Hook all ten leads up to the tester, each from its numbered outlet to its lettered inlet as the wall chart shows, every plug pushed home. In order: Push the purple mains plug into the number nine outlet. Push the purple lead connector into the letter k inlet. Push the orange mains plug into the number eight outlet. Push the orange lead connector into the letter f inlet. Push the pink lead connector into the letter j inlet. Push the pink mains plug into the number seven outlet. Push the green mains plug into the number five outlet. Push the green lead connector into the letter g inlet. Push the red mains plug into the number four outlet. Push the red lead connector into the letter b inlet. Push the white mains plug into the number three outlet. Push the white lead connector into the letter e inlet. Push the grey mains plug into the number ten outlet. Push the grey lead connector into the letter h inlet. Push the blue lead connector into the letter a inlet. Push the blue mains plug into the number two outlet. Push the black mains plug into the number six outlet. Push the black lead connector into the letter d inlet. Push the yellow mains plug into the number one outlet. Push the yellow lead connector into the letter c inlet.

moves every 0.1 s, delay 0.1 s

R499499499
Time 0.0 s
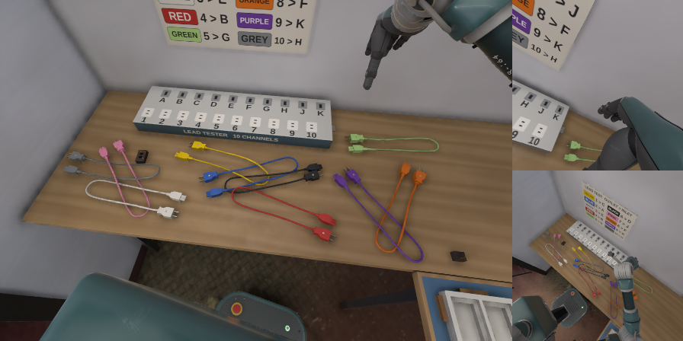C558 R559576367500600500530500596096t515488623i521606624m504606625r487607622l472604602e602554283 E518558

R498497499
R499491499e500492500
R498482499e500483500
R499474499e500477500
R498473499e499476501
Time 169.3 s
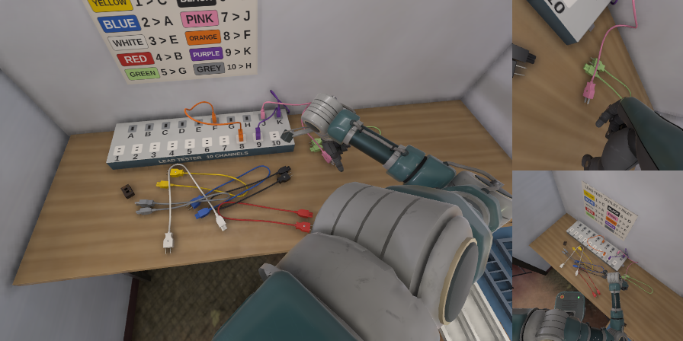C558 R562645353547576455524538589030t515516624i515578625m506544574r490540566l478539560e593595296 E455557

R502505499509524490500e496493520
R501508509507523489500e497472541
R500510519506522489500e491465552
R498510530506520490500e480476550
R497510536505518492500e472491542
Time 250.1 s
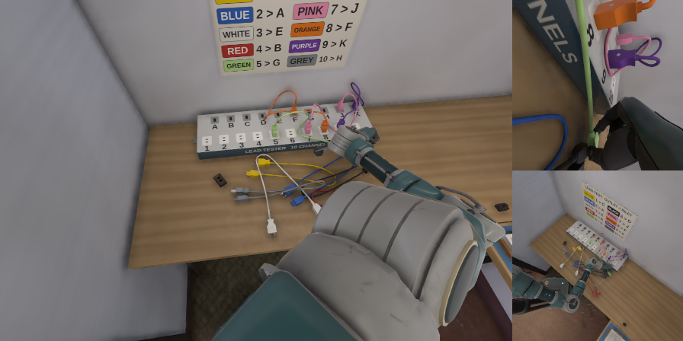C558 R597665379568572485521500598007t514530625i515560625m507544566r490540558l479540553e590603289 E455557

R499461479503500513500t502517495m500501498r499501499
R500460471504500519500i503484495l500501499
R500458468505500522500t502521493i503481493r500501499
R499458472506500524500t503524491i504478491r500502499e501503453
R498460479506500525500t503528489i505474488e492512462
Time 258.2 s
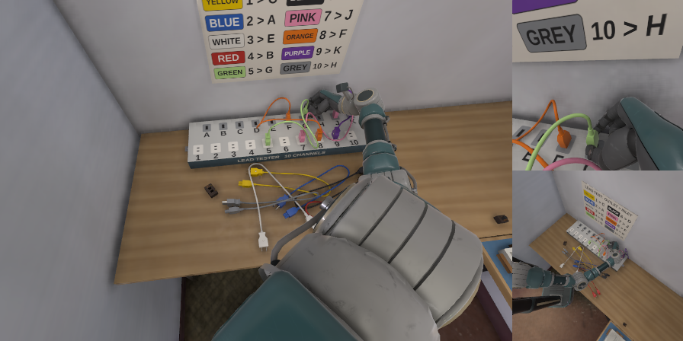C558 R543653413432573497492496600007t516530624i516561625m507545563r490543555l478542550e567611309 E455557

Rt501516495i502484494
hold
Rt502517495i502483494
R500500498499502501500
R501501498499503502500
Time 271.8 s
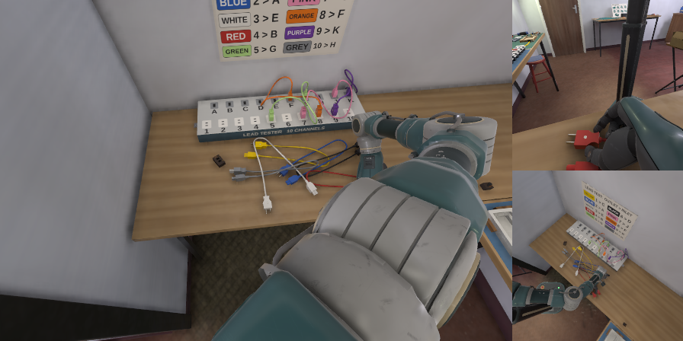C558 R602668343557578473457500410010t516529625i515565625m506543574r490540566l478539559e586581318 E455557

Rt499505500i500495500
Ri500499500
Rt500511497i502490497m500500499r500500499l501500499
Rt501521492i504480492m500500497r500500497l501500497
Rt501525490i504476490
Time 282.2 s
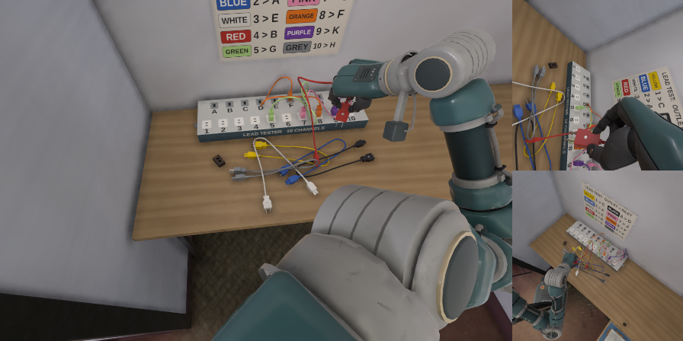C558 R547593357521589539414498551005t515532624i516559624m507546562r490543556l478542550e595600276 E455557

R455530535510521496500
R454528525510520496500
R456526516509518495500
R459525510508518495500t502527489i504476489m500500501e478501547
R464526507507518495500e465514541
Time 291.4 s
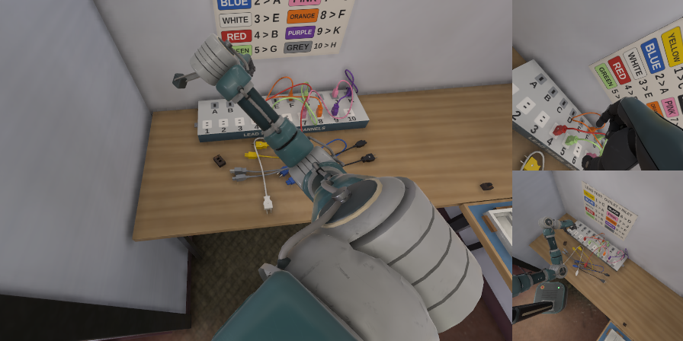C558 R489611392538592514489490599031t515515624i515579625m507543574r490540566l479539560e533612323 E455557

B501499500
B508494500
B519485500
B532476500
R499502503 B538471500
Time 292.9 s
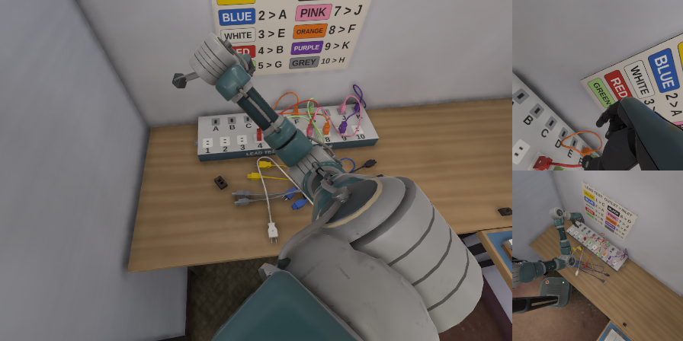C558 R489612392538592514489490599031t515515624i515579625m507543574r490540566l479539560e533612323 E455557

hold
hold
hold
R511487479499491503500
R523475460498482507500
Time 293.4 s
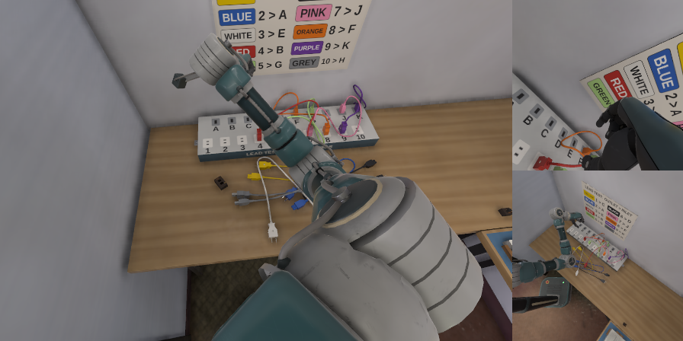C558 R489611391537592514488490599031t515515624i515579625m507543574r490540566l479539560e533612323 E455557

R531473451497478508500
R530482453496478507500
R527496460495477507500
R527509467494475507500
R528518473493475507500
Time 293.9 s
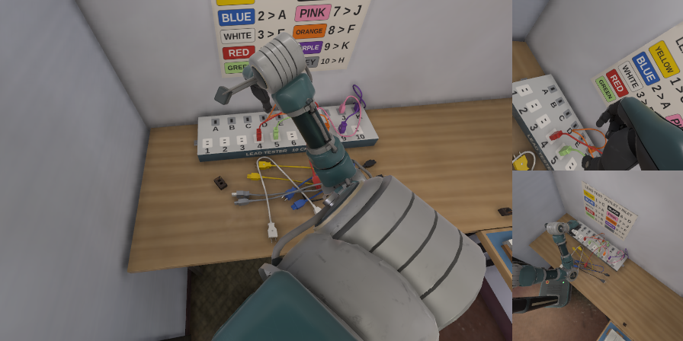C558 R503604370517597518452492587031t515515624i515579625m507543574r490540566l479539560e551617312 E455557

R529522477493475506500
R529525479492474506500
R528527481491474505500
R527529482491475505500
R526532483491474504500
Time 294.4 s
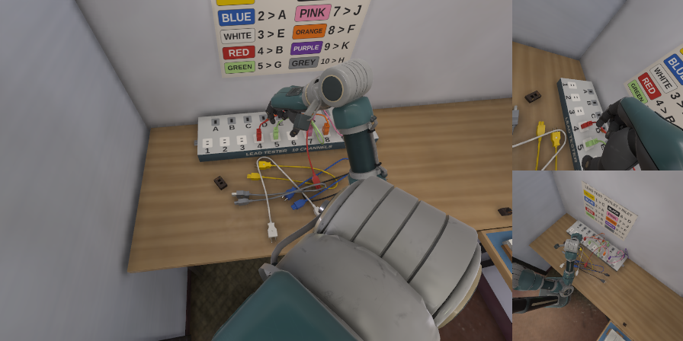C558 R517616360500600507418496558031t515515624i515579625m507543574r490540566l479539560e564623291 E455557

R526535485491474503500e526489485
R525537489490474502500e527485493
R524539493490474501500e528480503
R523541498490474500500e525477514
R522541507490474499500e518476527
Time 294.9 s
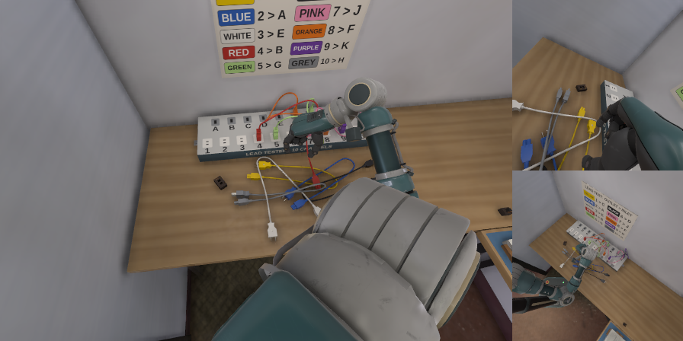C558 R531635353496599489401498515031t515515624i515579625m507543574r490540566l479539560e576617285 E455557

R520540515490474499500e513471541
R518538522491474498500e504469553
R517534524492476497500e497467556
R512519516495485498500e495477539
R506506506
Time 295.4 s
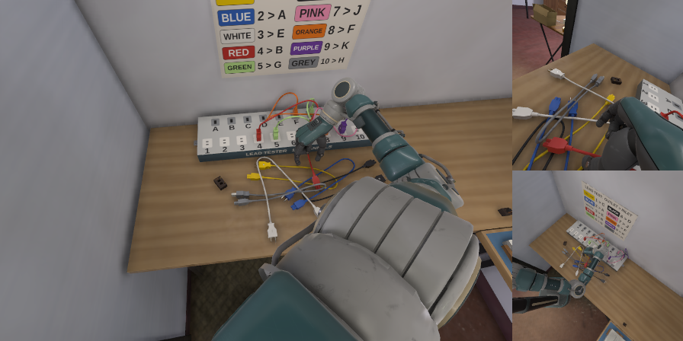C558 R541655362508596472404500471031t515515624i515579625m507543574r490540566l479539560e580603305 E455557

hold
hold
hold
hold
R503507488501503492500t500506500i500494500
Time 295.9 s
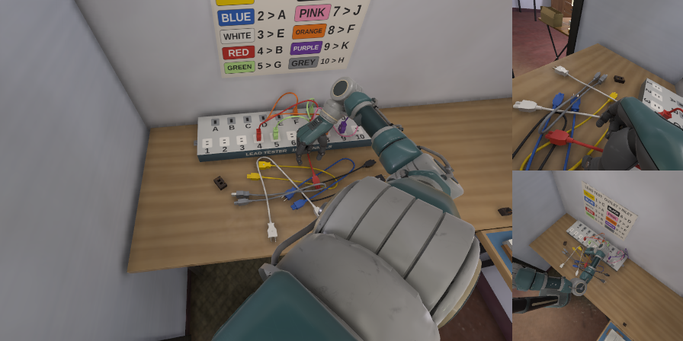C558 R542655363509596472405500470031t515515624i515579625m507543574r490540566l479539560e580600309 E455557

R506513477502506485500i500490500
R508516471502507482500t500506500i500495500
R507516475502507484500t500505500i500495500
R505516480501505489500t500504500
R504514485500503494500i501496499
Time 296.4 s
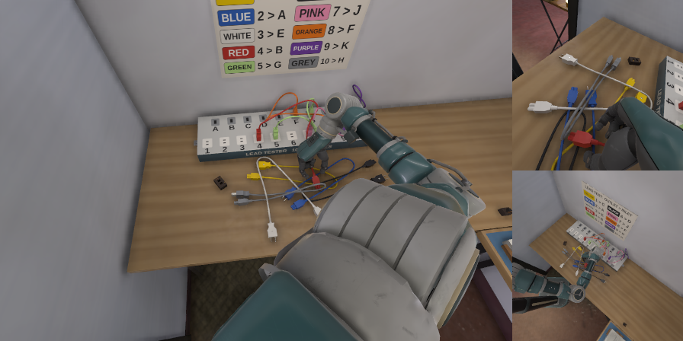C558 R546662353529592473405524480020t515522625i515571625m507543574r490540566l479539560e585600301 E455557

R502508492500501497500t501515496i502484496m500500498r500501498l500501498
Rt500504499i500496499m500501500r499500500l501500500
Rt501512497i501490498m500500498r500500498l500500498
R500499499t500495501i499507502m499500501r500500501l500500501
Rt500494502i499508502
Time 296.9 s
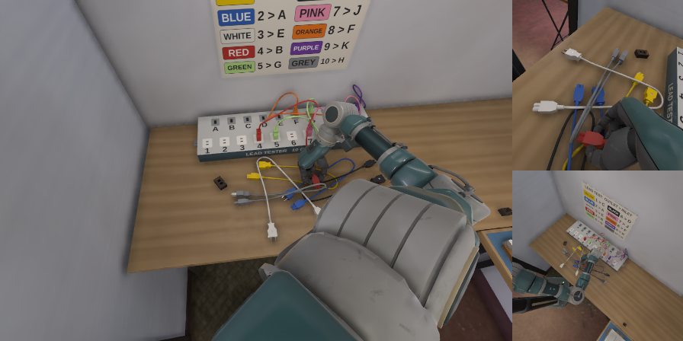C558 R547665350532591473406528481008t515530623i516563624m507543573r490540565l479539559e587601298 E455557

Rt499492502i499509502
Rt500497501i500503501
R499500499t500507500i500494500
R499500500500499499500i500492499
R499500500499498499500t500508499i500492499
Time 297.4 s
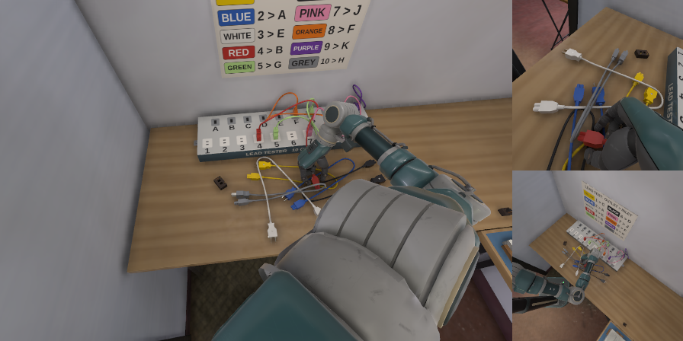C558 R547665350532591473406528481014t515527625i515568626m506543574r490540566l478539560e587601298 E455557

Rt500506500i501493500
Rt500501500i500499500
Rt501510497i502490497m500500499r500500499l501500499
Rt502521492i503480492m501500497r500500497l501500497
Rt503529488i504473488
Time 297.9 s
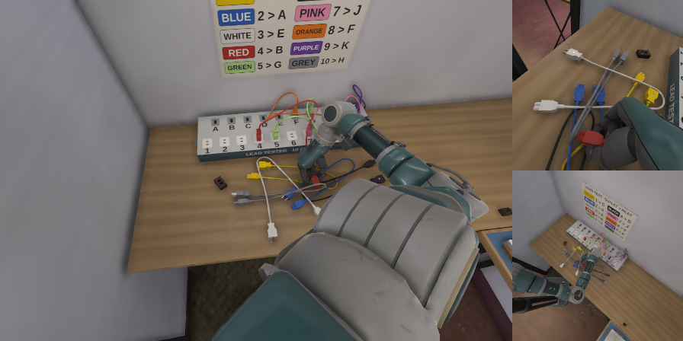C558 R547665350534590473406528479007t515531625i516563626m506543574r490540565l479539559e586601299 E455557

Ri504474488m500500497r500500497
R499493498501501500500t504530487i504470486m500500497r500500497l501500498
R497481497502502501500t505532486i501469485m500500497l501500498
R492473494505505502500t506532485i502468484m500500497r500500497l500500498
R485474489509511503500t506533485m500500497r500500497l500500498
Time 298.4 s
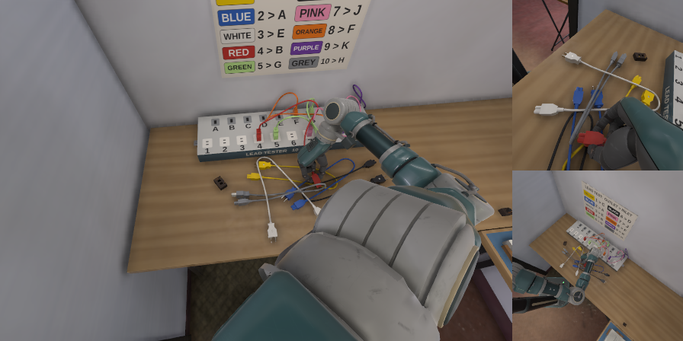C558 R546660349532591474406528482005t513533624i516562625m507543569r490540561l479539555e587600298 E455557

R480480485514516504500
R476484484517518504500m500500497r500501497l500501498
R473486485519519504500
R470487489520520503500
R469488493520521501500m500501498r499501499l500501499
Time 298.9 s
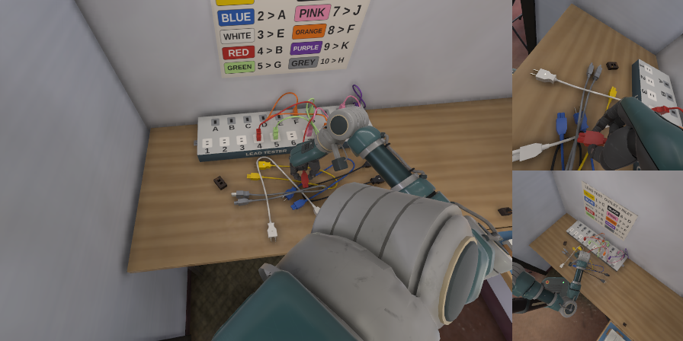C558 R534651344520598493404521517005t513533624i516562625m507543565r490541557l479540552e590605280 E455557

R468487498520521499500
R466487501520520497500
R463486504520519496500m500501499r500501499l500501499e467529490
R459485505520519494500e457533498
R455485505519519492500e447535505
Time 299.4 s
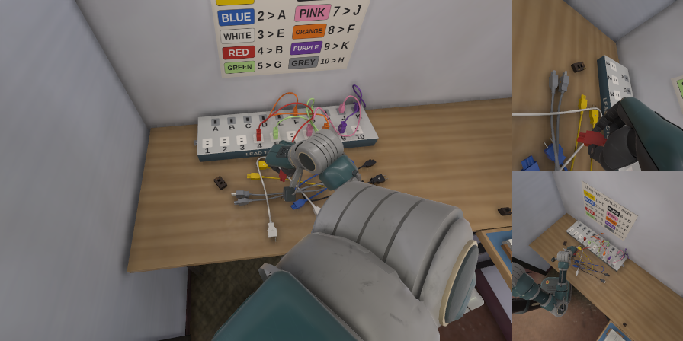C558 R517644345526595520418511556005t512533624i517562625m507545563r490542556l478542551e580616267 E455557

R454488500518519490500e442531505
R459493491517519489500e443526498
R467496482516519487500e453518495
R478497477515519485500e466511502
R487497480513516486500e476506504
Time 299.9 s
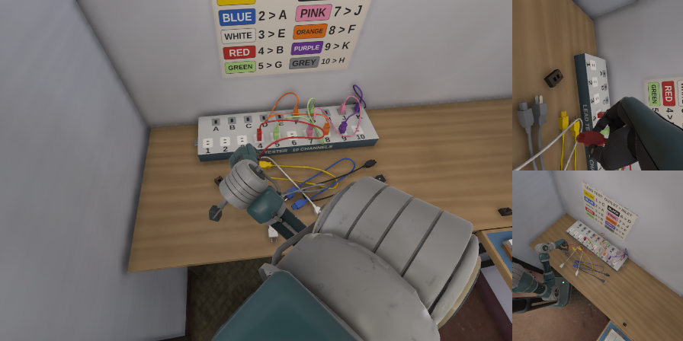C558 R498640341551579534442503582006t512533624i517562625m507545562r490542556l478542551e553632266 E455557

R495498489508509492500e488503502
hold
hold
hold
hold
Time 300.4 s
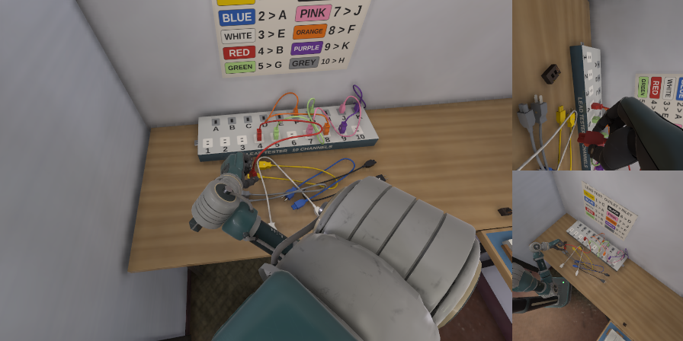C558 R496639337563570535452499588006t512533624i517562625m507545562r490542556l478542551e547633267 E455557

hold
B505497500
B515489500
B526481500
B529479500
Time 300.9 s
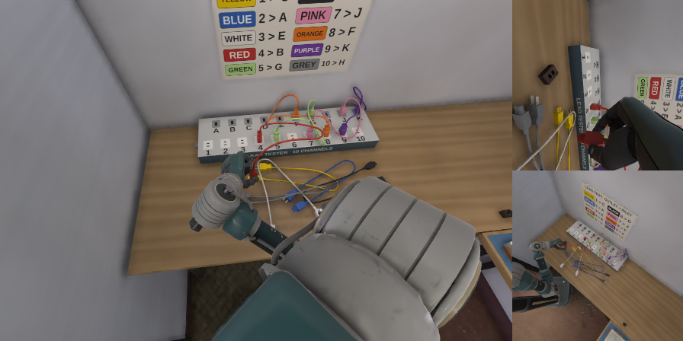C557 R496638338562570535452499588006t512533624i517562625m507545562r490542556l478542551e547633267 E455557

B522484500
R499499498
hold
hold
hold
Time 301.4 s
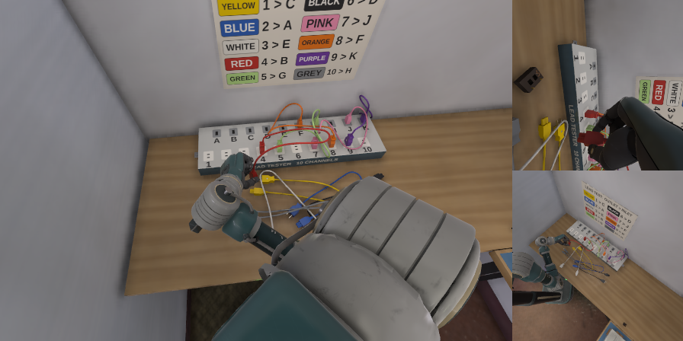C558 R496638336563570535452499588006t512533624i517562625m507545562r490542556l478542551e547633266 E455557

hold
hold
hold
hold
hold
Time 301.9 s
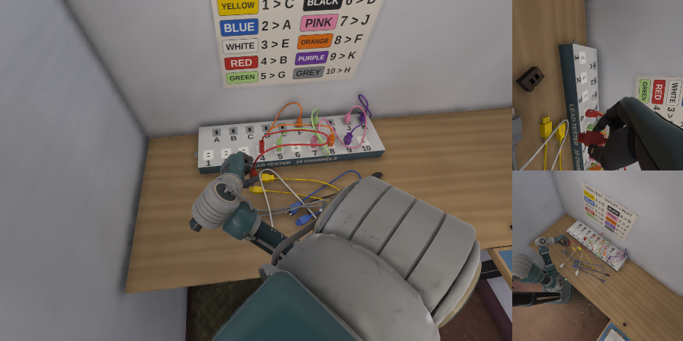C558 R496639337563570535452500588006t512533624i517562625m507545562r490542556l478542551e547633267 E455557

hold
R491492521
R483484544500501500500
R477479556500503500500
R477480555500507500500
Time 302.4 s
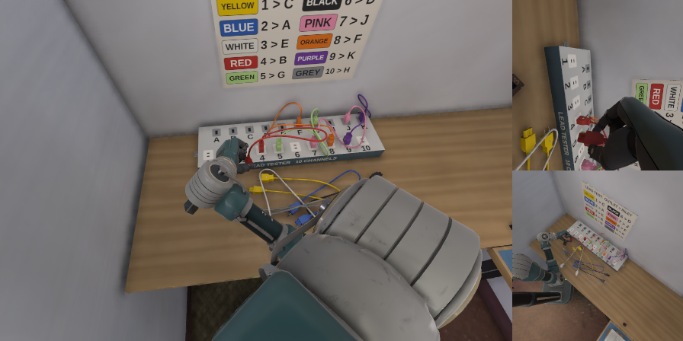C558 R491635349563570534453500588006t512533624i517562625m507545562r490542556l478542551e540634274 E455557

R478481554500512500500e450490548
R480484552501517501500e449484547
R482490550501518501500
R485498546501516501500
R488508541501512500500
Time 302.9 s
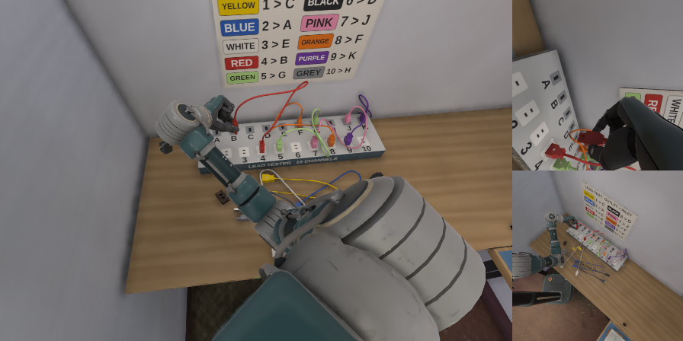C558 R481628375569570517477500597005t512533624i517562625m507545562r490542556l478542551e514628296 E455557

R491517536501509500500
R494525531
R496530526
R497531519501500500500e503494511
R498529512e507495512
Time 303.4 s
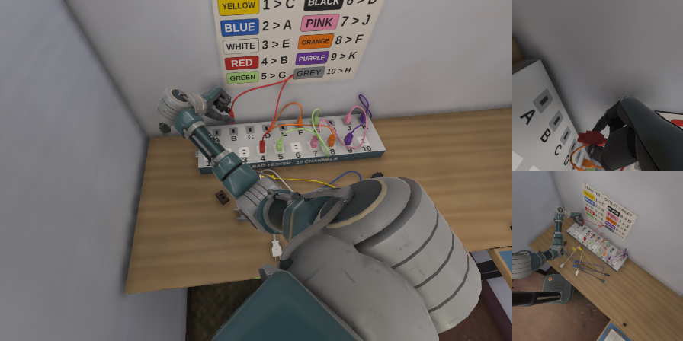C558 R477639392571570509488500599005t512533624i517562625m507545562r490542556l478542551e504621306 E455557

R499526508e506496509
R500523505e505497506
R500513502e503498505
R500504500
hold
